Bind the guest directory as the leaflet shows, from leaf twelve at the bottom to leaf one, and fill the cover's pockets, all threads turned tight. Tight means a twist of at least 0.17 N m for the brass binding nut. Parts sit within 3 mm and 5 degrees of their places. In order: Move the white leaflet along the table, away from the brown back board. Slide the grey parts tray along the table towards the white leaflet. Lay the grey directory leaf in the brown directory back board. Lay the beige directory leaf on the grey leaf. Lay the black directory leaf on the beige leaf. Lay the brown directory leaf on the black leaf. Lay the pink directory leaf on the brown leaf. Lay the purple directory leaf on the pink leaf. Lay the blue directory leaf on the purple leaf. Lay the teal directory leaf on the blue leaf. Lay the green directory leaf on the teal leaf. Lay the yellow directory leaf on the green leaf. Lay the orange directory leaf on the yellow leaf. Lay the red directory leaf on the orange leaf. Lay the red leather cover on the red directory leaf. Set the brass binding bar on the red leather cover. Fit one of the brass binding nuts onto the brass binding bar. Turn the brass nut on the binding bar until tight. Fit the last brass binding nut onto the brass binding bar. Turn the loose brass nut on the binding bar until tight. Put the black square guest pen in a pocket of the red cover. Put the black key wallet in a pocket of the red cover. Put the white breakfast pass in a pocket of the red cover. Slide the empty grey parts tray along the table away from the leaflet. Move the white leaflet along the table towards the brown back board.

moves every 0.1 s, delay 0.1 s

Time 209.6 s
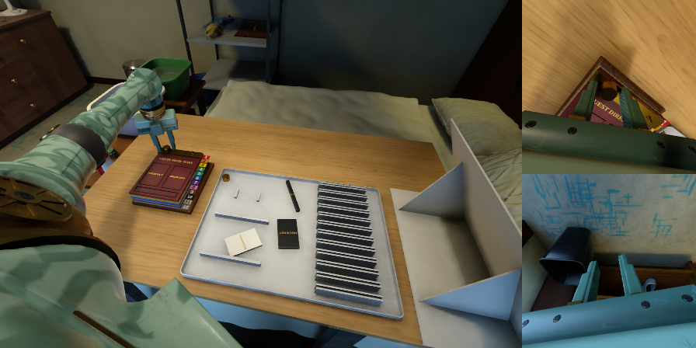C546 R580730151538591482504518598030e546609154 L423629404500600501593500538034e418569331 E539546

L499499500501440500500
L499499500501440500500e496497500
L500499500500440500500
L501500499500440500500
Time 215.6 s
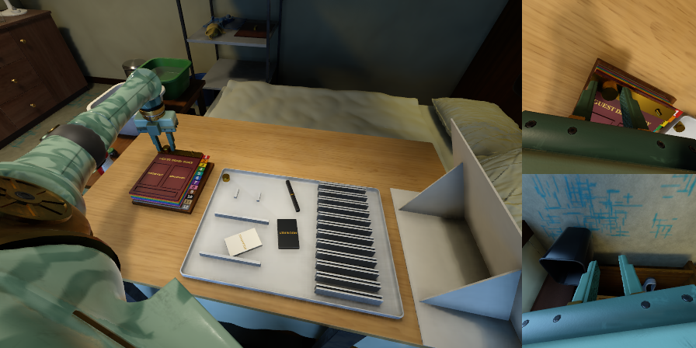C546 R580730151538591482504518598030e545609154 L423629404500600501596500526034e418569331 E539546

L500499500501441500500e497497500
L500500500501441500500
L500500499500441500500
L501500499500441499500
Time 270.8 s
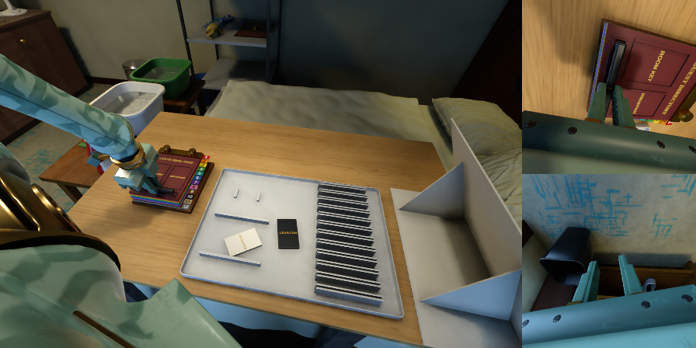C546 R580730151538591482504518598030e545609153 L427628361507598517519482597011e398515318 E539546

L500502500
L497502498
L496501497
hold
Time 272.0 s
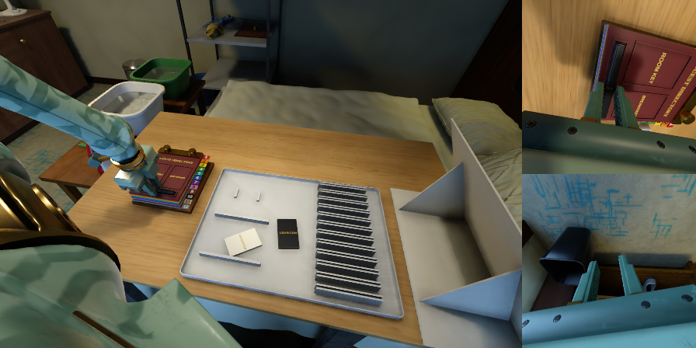C546 R580730151538591482504518598030e545609153 L427630360506598517519482597017e398516318 E539546

L500491500
L500482500
L501478499
L501481499
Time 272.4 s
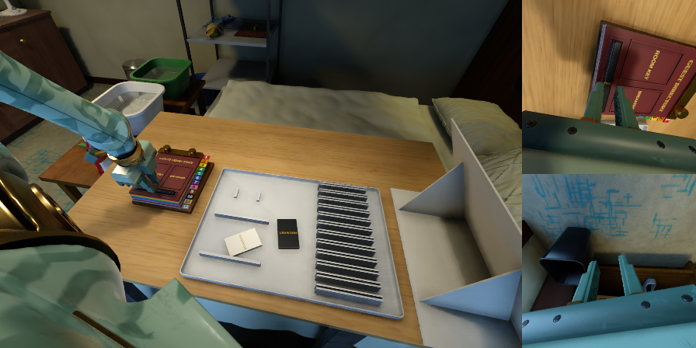C546 R580730151538591482504518598030e545609153 L427624360506598517519482596017e399511316 E539546

L500488500
hold
hold
hold
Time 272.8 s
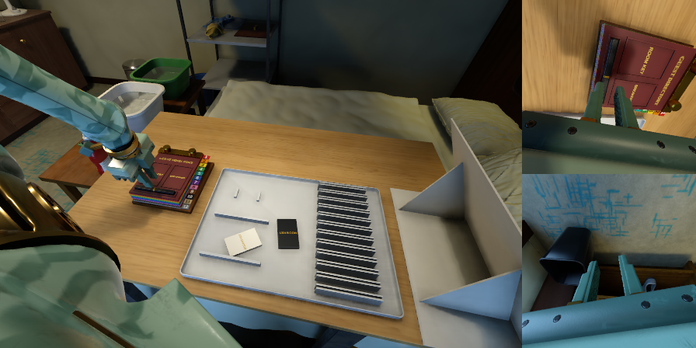C546 R580730151538591482504518598030e545609153 L427621360506598517519482597017e399509315 E539546

L512501496500511500500
L526502492499523501500
L539505489499534502500
L548507486499542502540
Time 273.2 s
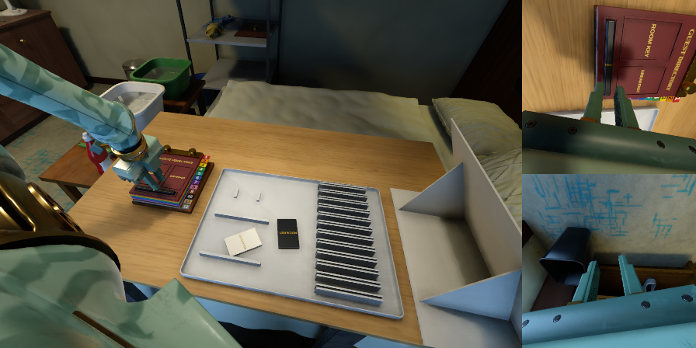C546 R580730151538591482504518598030e545609153 L434621358509599515540483590017e399510316 E539546

L551507485499546502540
L551507484499547503540
L551507484499546503540
L549507485499544502532
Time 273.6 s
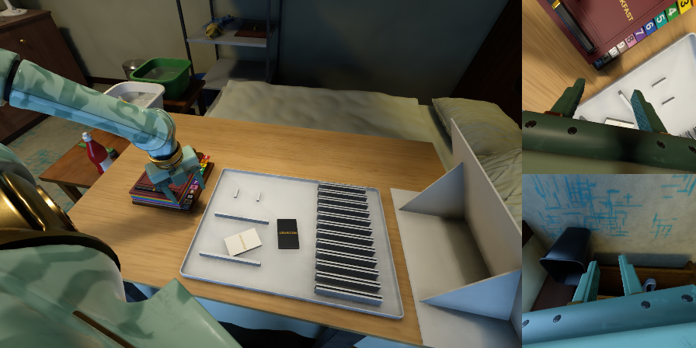C546 R580730151538591482504518598030e545609153 L456625352511599506589488544083e398524321 E539546

L547507486499544502500e506601498
L548507487500545502500e526590502
L553506487502547502500e542571509
L552507485502546502500e548555510
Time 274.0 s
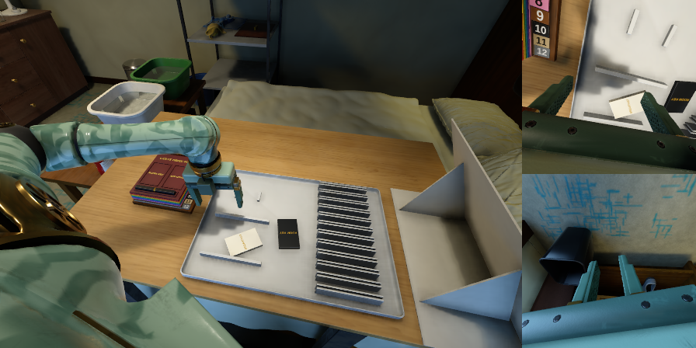C546 R580730151538591482504518598030e545609153 L477628345509600498598491480100e402563322 E539546

L551506486503546502500
L550506486503546502500
L550507486503546502500
L549507486502545501500
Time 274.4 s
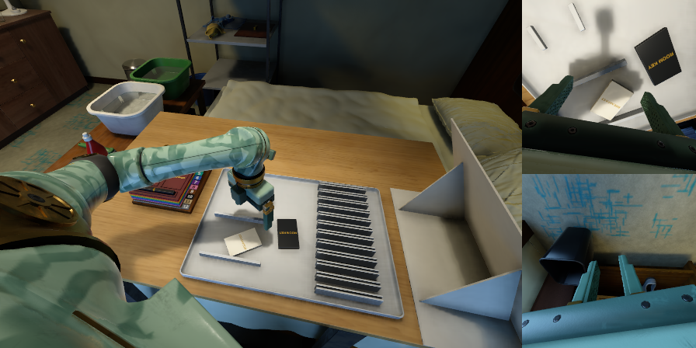C546 R580730151538591482504518598030e545609153 L498631339503600497562496422100e423582326 E539546

L544506488502541501500e547519499
L537504490502535501500e540515497
L526503492502525501500
L517502495501515500500
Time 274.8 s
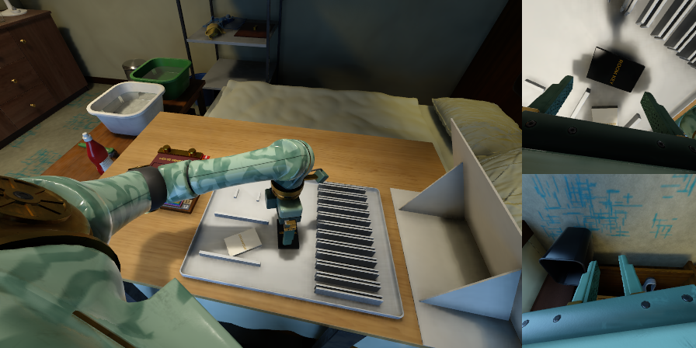C546 R579730151538591482504518598030e545609153 L517633334499600500506500400100e446591326 E539546

L508501497500507500500
hold
hold
hold
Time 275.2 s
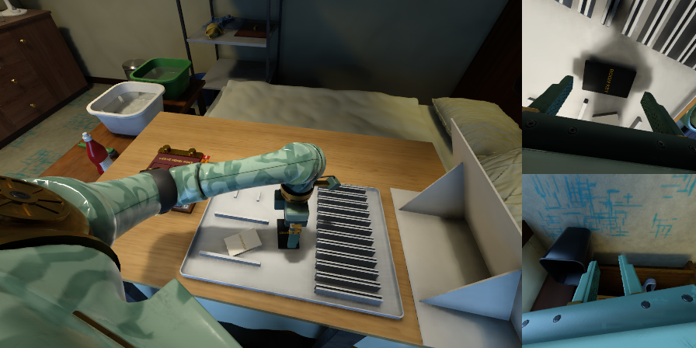C546 R580730151538591482504518598030e545609153 L519634333499600500500500400100e449591326 E539546

hold
hold
hold
L499500500
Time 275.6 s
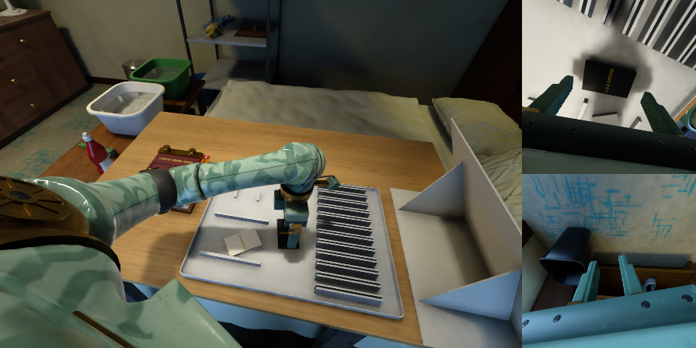C546 R580730151538591482504518598030e545609153 L519634333499600500500500400100e448591326 E539546

hold
hold
L500499500
L500500500
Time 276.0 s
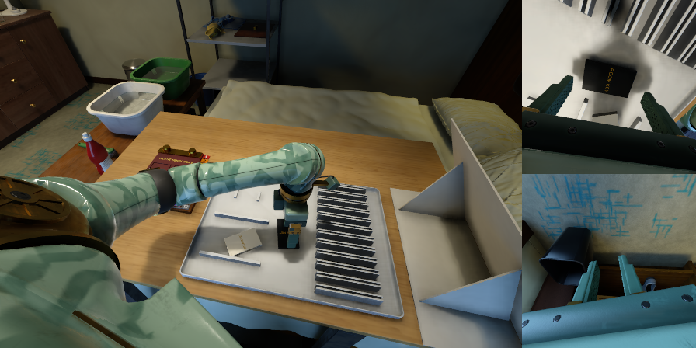C546 R580730151538591482504518598030e545609153 L519634333499600500500500400100e448591326 E539546

L499508501501500499500
L499518501
L499521500
L500518500
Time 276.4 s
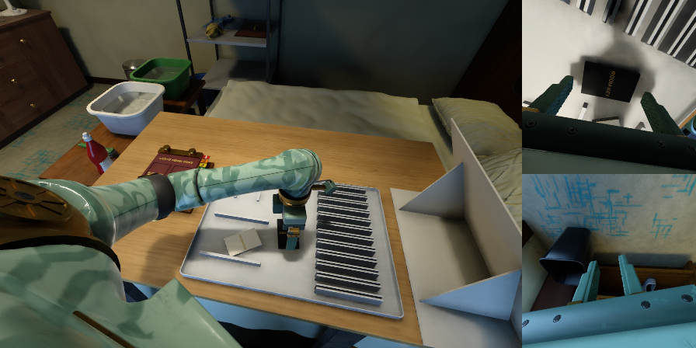C546 R580730151538591482504518598030e545609153 L519639334500600500500500400100e447593324 E539546

L500512499
L500505500500501500460
L499502500500500500460
L500500500500500500460
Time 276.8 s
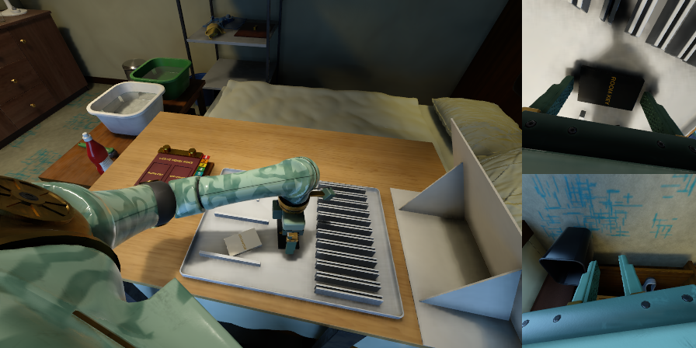C546 R580730151538591482504518598030e545609153 L519643334500600500500500400085e447596322 E539546

L500500500500500500490
L500500500500500500490
L499500500500500500490
hold
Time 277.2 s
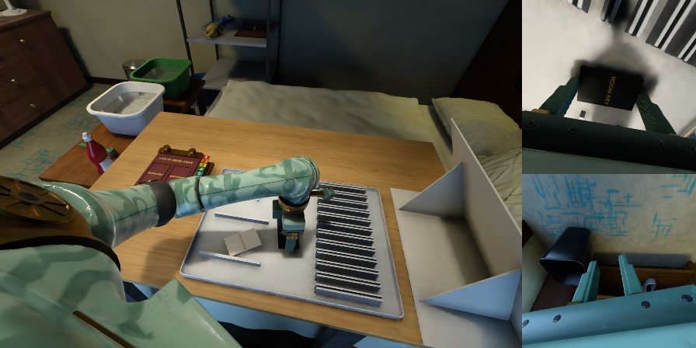C546 R580730151538591482504518598030e545609153 L519643334500600500500500400085e447596322 E539546

hold
hold
hold
hold
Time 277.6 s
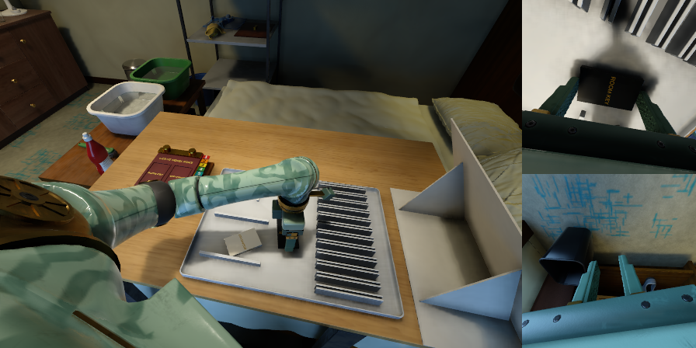C546 R580730151538591482504518598030e545609153 L518643334500600500500500400085e447596322 E539546

L500492499
L500483499
L500474500e501490509
L498470501500498500500
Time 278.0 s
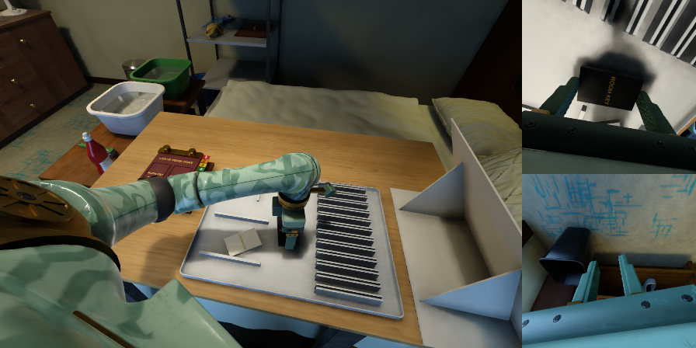C546 R580730151538591482504518598030e545609153 L518638333500600500500500400085e447594323 E539546

L487471506500489500500
L474475512499478500500
L462485518499467500500
L453494521499460501500
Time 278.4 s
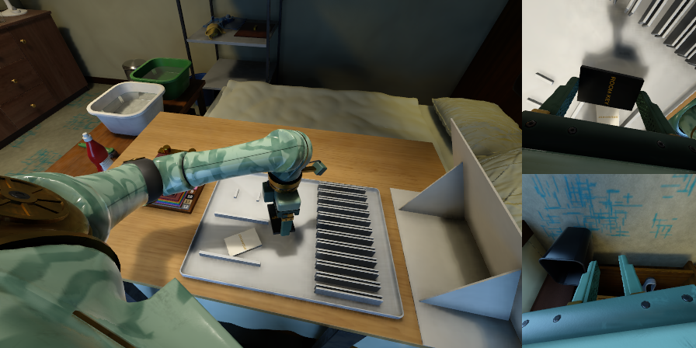C546 R580730151538591482504518598030e545609154 L511627337501600500522500402085e442587329 E539546

L449498523498457501500e452481497
L449498523499456500500
L448499523499456501500
L449499523499456501500
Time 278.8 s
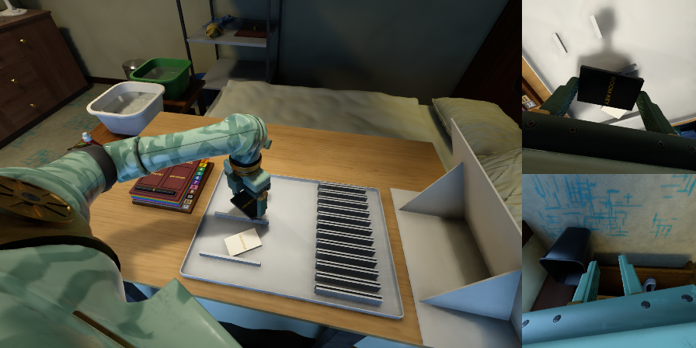C546 R580730151538591482504518598030e545609153 L487626348501600498581498442085e417575327 E539546

L449499523499456500500
L449499523500456500500
L449498523500457501500
L449498523499457500500
